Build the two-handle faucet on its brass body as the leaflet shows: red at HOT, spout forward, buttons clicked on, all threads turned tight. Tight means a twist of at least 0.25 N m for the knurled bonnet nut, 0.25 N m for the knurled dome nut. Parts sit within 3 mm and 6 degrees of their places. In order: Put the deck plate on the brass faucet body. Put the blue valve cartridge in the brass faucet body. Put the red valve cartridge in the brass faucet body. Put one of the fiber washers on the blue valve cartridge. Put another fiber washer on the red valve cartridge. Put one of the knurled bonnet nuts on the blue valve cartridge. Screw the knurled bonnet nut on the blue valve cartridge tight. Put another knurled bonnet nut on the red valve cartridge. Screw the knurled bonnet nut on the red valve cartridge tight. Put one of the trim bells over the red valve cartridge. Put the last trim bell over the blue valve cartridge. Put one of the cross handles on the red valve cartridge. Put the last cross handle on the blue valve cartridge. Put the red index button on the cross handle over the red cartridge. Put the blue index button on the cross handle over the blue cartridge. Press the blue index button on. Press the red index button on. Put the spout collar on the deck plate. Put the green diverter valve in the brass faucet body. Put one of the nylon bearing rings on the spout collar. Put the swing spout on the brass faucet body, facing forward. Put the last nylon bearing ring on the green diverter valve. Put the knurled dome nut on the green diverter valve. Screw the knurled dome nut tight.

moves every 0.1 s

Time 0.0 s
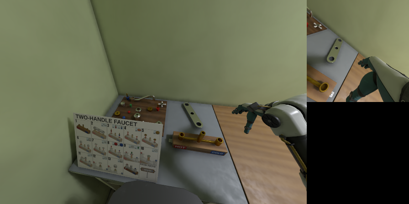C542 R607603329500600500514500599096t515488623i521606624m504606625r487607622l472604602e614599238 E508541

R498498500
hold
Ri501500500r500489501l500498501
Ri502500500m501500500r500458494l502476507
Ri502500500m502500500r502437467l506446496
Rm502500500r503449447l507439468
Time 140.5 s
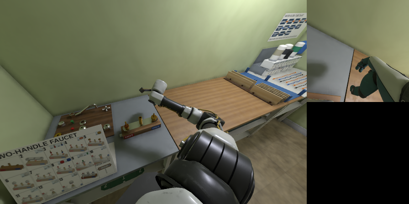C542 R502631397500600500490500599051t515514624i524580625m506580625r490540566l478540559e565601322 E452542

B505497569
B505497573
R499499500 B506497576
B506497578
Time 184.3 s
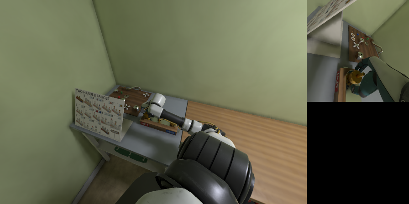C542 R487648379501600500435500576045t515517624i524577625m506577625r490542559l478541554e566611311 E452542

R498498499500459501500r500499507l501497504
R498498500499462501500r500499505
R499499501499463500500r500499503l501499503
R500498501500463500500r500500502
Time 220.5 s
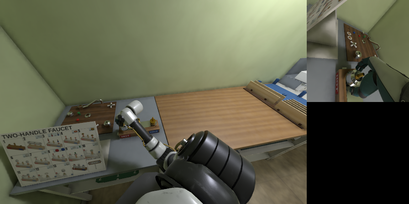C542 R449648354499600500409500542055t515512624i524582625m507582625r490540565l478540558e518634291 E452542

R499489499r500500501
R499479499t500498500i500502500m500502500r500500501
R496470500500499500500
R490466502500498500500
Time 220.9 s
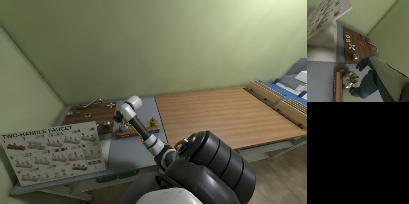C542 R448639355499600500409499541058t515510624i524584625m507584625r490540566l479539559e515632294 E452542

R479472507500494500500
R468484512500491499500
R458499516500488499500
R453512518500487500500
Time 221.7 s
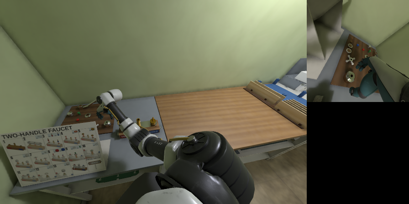C542 R415646368500600499400500508059t515510624i524584625m507584625r490540566l479539559e487615307 E452542

R479523507501494501500
R489517503501497501500
R497509500
R500502499501500500500
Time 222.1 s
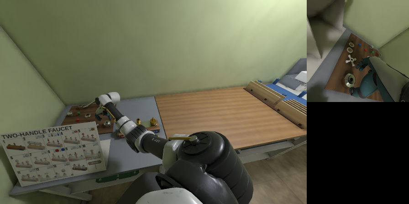C542 R410653370500600500400500504059t515510624i524584625m507584625r490540566l479539559e483610309 E452542

hold
hold
hold
R501506498
R501515498
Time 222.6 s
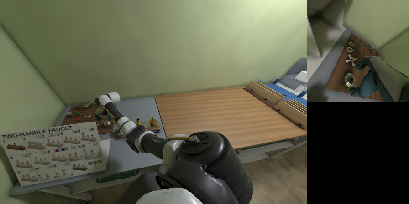C542 R410654370500600500400500504059t515510624i524584625m507584625r490540566l479539559e483611309 E452542

R501519498
R501518498
R501514498
R500510499t500505500i500495500m500495500
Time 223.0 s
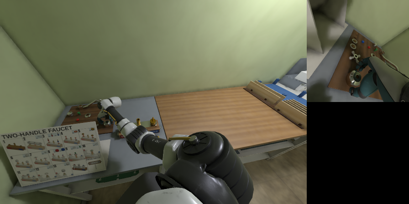C542 R411663370500600500400500504059t515510624i524584625m507584625r490540566l479539559e483611308 E452542

R500504499
Rt500505500i500495500m500495500
Rt500504500i500495500m500495500
Rt500504500m500496500
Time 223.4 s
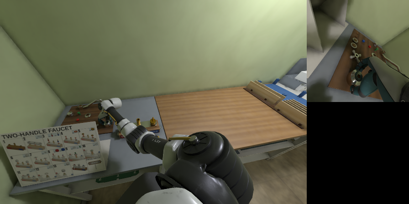C542 R411664370500600500400500504048t515515624i524578625m507578625r490540566l479539559e483611308 E452542

Rt500501500i500499500m500499500
Rt500505500i500499500m500499500r500500499l500500499
Rt501509499i499497500m500497499r500500497l500500497
R500497498t501511498i499495499m500495498
R501488498r500500497
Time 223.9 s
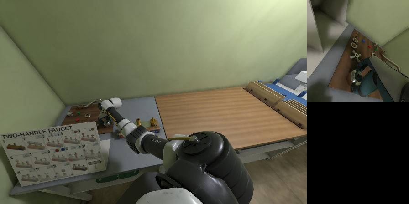C542 R411664370500600500400500504044t515518624i524577625m506577625r490540564l479539557e483611308 E452542

R505477498500498500500t500511498i500492499m500493499r500500497l501501498
R517465498500494500500l501501498
R530458497500490500500r500500497l501501498
R543457496500486500500r500500497l500500498
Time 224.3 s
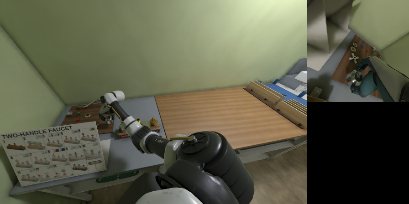C542 R420648369500600501400500493043t515517624i524576625m507576625r490540560l479540554e489614310 E452542

R551463495499483500500
R557468495499480500500t501511499i499495500m500495499r500501497l500500498
R559472495499479500500l500501498
R561475494499479499500t501510499i499495499
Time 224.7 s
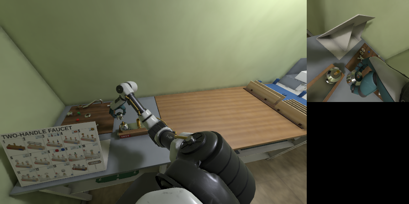C542 R444636367499600501406499465044t515517624i524576626m507576625r490541557l479541552e507616318 E452542

R562477494500479499500t501509499r499501499
R562480494500479500500t500508499i499496499m500496499l500501499
R562483494499479500500t500507499r499502500l500501500
R564486494499478499500t500508499
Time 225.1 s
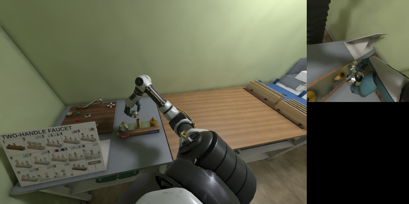C542 R471628365499600501422500437044t515517624i524576625m507576625r490542557l478542551e535609327 E452542

R564489494499478499500t500509499r500501500
R560494495499479500500t501510499i500495500
R554500495499482500500
R537507496499487500500r500501499
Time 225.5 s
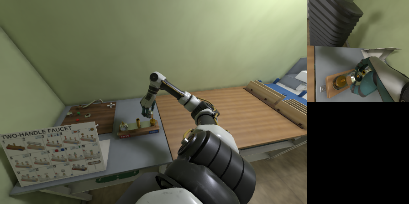C542 R495628363500600501443501418044t515517624i524576626m507576625r490543557l478542552e560593331 E452542

R519511498499493500500t500509499i499495499l500500499
R506507499t500508499i499496499
Rt500507499l501500500
R500499499500500499500m500497499r500499501l501499501
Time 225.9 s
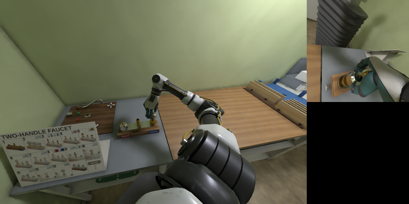C542 R499631363499600500447500415044t515517624i524576625m507576625r490543556l478542551e564590330 E452542

R500499499t500508499
Rt500509499m500496499
Rt501510499i499495500r500500499
Ri499495499l500501499
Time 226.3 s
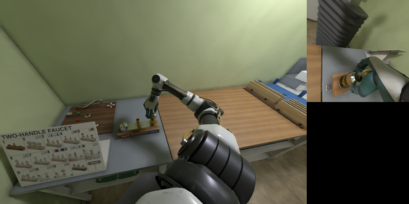C542 R499631363500600500447500415044t515517624i524576626m507576625r490542557l478541552e563591330 E452542

Rr500501499
hold
R499499499
R498500498
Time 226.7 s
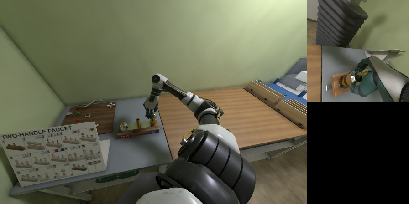C542 R499631363500600500447500415044t515517624i524576625m507576625r490543556l478542551e563591330 E452542

R498505498
R499511499
R500514499
R500514499
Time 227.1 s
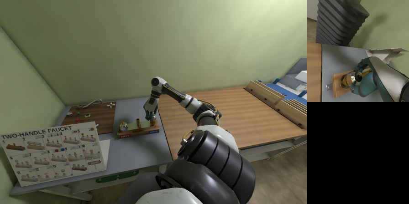C542 R498636363500600500447500415044t515517625i524576625m507576625r490543556l478542551e562594329 E452542

R500512499
R499509498
R499506499
R500505499
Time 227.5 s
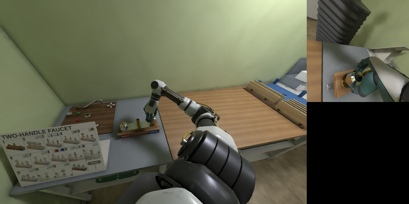C542 R498641363500600500447500415044t515517625i524576625m507576625r490543556l478542551e561597327 E452542

R500504499
R499503499
R499501499
hold
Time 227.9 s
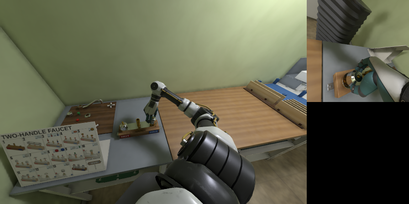C542 R498643363500600500447500415044t515517625i524576625m507576625r490543556l478542551e560599327 E452542

hold
R500505499
R500512499
R499512499
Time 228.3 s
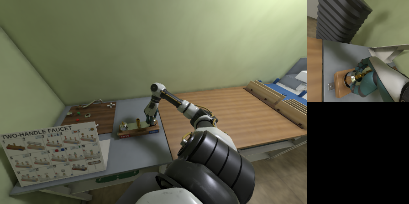C542 R498646363500600500447500415044t515517625i524576625m507576625r490543556l478542551e560600326 E452542

R499508499t500507499i500496500m500497499
Rt500502500i500499500m500499500
R500500498t500499500i500501500m500501500
Rt500497500i500503500m500503500
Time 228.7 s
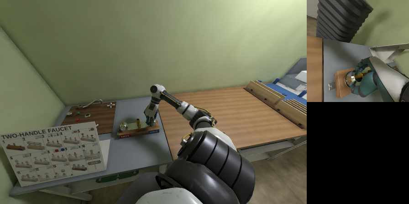C542 R498648363500600500447500415046t515515625i524577625m507577625r490543556l478542551e559602325 E452542

R500499499t500495500i500505500m500505500
Rt500495500i500505500m500506500r500498503l500498504
Rt500497500m500504500r500499503l500499503
Rr500498506l501498506
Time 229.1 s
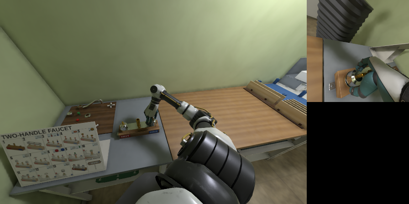C542 R498648363500600500447500415056t515511625i524582625m507582625r490542558l478540553e559602325 E452542

Rl501500503
Rl500500503
Rr500500502l500500502
Rr500500502
Rr500500502
R499497499r500500502l500500501
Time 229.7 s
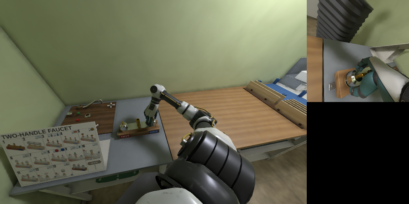C542 R498648363500600500447500415057t515511625i524582625m507583625r490541564l478540558e559602325 E452542

R499489499
R500479499r500499501
R500471499l501499501
R500468499
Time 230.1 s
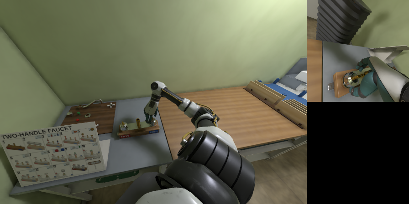C542 R498640363500600500447500415057t515511625i524582625m507583625r490540566l478540559e561597327 E452542

R500472499
R499478499
R499487499
hold
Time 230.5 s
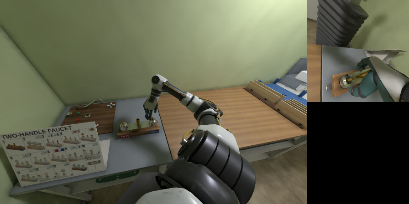C542 R498632363500600500447500415057t515511625i524582625m507583625r490540566l479539560e563592330 E452542

hold
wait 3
Rt500498500i499504501m499495498
Rt500491501i497511501m498482489
Rt500483500i494516500m499468472
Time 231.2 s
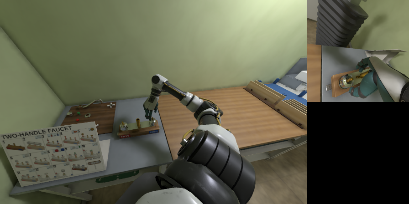C542 R498632363500600500447500415058t515508625i523587626m506575622r490540566l479539560e563592330 E452542

Rt500481499i494518498m500468461
Rt500486497i494512497m503481463
Rt500493498m502493479
Ri498502499m500498493
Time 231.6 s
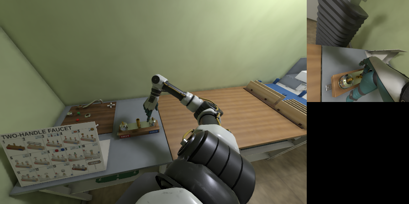C542 R498632363500600500447500415071t515488623i516605624m506544578r490540566l479539560e563592330 E452542

Rm500500496
hold
hold
hold
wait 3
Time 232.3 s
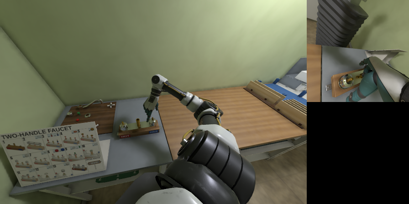C542 R498632363500600500447500415072t515488623i515606623m506544574r490540566l479539560e563592330 E452542

hold
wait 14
R494495502500505500500
R487492506500510500500t500510502i500490502
R480493510500516500500t500517502i500482502
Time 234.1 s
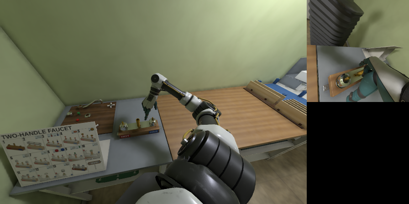C542 R495630365500600500438500421064t515493624i515600625m506544574r490540566l479539560e561592330 E452542

R476497511500520500500i500483501
R480500510500517500500t500511500i500488500
R487503506501512500500t500509499i500488500
R493502502t500511499i500488500
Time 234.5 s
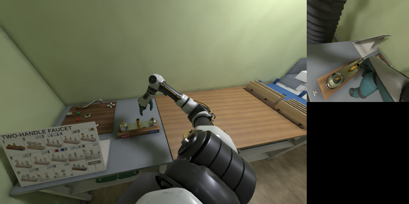C542 R488631369500600500422500437039t515509624i515581625m506544574r490540566l479539560e557597330 E452542

Rt500511500i500489500
R500498499500500500500t500510500i500495500
Rt500502500i500496500
Rt501513498i502484497m500500498r500501498l500501498
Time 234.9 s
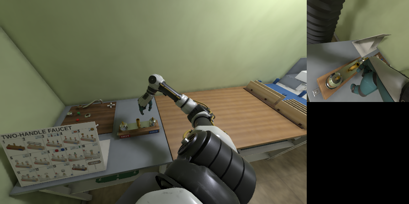C542 R487631369500600500422500438025t515518624i515573625m506544574r490540566l479539560e557597330 E452542

Rt500502500i500496500m500499500r500501500l500501500 B501500504
Rt501514497i501488497m500500498r500501498l500500499 B503500515
Rt500496501i499509501m500500501r500500501l500499501 B505500531
B508499547
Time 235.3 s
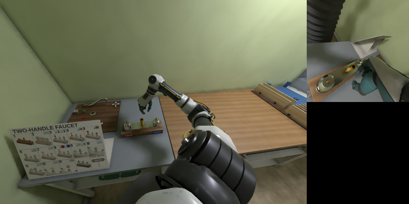C542 R487631369500600500422500438014t516526623i516567624m506544573r490541565l479539559e558597329 E452542

B510499557
B511500564
B512500567
B512500566
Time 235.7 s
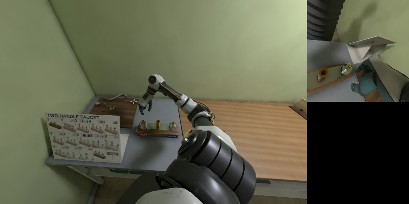C542 R487631369500600500422500438023t515521624i515573625m506544574r490540566l479539560e560597327 E452542

B511500560
B508500549
B506500537
B503500521
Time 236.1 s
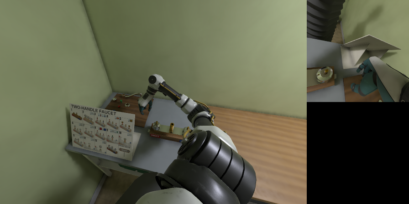C542 R488631369500600500422500438023t515521624i515573625m506544574r490540566l479539560e558597329 E452542

hold
R501498498
hold
hold
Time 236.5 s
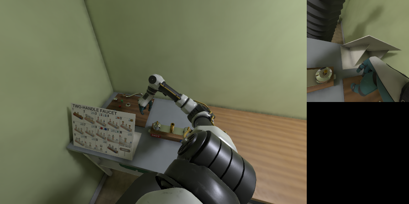C542 R487631369500600500422500438023t515521625i515573625m506544574r490540566l479539560e556597330 E452542

hold
R493496503500505500500
R486495506500511500500
R477502511500519500500
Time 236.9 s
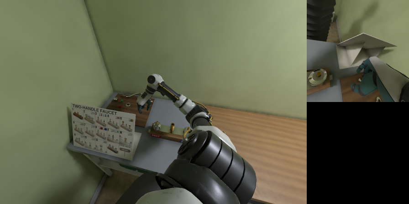C542 R483630371500600500415500447023t515521625i515573625m506544574r490540566l479539560e555598330 E452542

R470510515500525500500
R466517517501529500500
R463521519501531500500
R463525519501531500500
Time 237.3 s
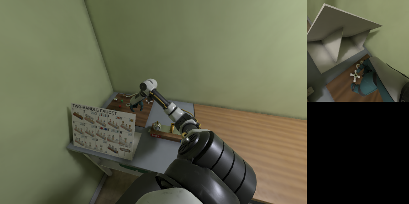C542 R468639379500600499401500488023t515520625i515573625m506544574r490540566l479539560e541609326 E452542

R464528519501530500500
R465532518501529500500
R469532516501526500500
R480527509501518500500
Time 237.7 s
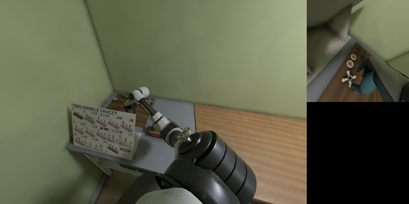C542 R456651387500600499403500525023t515520625i515573625m506544574r490540566l479539560e523619319 E452542

R490521504502509500500
R498511501502503500500
R500502499501501500500
hold
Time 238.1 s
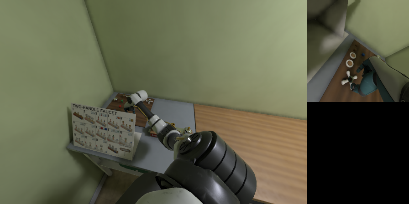C542 R453657388500600500406500533023t515520625i515573625m506544574r490540566l479539560e519620316 E452542

hold
hold
R500506498
R501513498
R501517497
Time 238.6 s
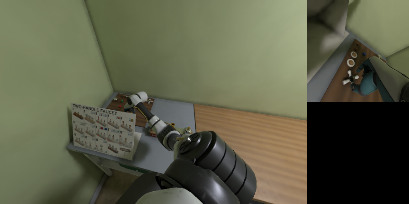C542 R453660388500600500406500533023t515520625i515573625m506544574r490540566l479539560e519621315 E452542

R500515498
R500512498
R500508499t500506500i500495500
R500504499i500489500
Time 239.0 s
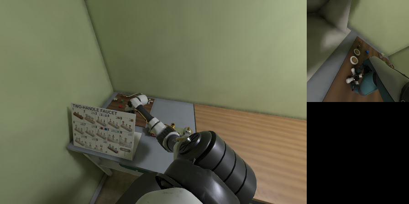C542 R453667388500600500406500533021t515521625i515572625m506544574r490540566l479539560e518622314 E452542

Rt500506500
Rt500505500i500496500
Rt499505500i500498500
Rt499502499i500497499
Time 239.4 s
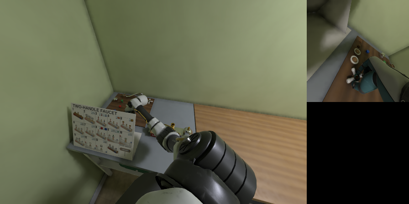C542 R453667388500600500406500533011t515528625i515565625m506544574r490540566l479539560e518622314 E452542

Rt500506498i501491498m500500498r500500499l500501499
Rt501510497i502487496m500500497r500500497l501500497
R501496498t502512497i502488496m500500497l501501497
R502488497500498500500t502513497i502488497m500500497r500500497
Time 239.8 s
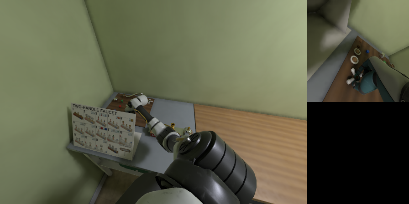C542 R453667387500600500406500533010t515528624i516562625m507544571r490540563l479539557e518622314 E452542

R505479496500495500500m500500497r500500497l501500498
R515470490500487500500m500500497l500500498
R525466483500478500500m500500497r500500497l500500498
R532465479500471500500
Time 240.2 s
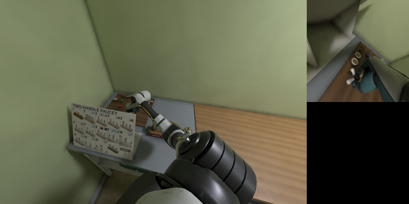C542 R458658385500600500402500520010t515528624i516562626m507544568r490540561l479540555e528620317 E452542

R535467477500468499500t501510497i501490496m500500497r500501497l500501498
R535470477499468499500i501491497m500500497l500501498
R534473477499469500500t502509497m500500497l500501498
R534475477499468500500t502512497i502490497m500501498r499501498l500501498
